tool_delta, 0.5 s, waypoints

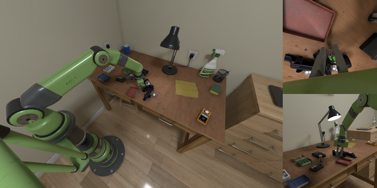R -16 603 585, 4 98 19, -30 -17 94, 23. Camera 631, 0 77 64, 100 0 0

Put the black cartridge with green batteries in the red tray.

R498504491485521514477
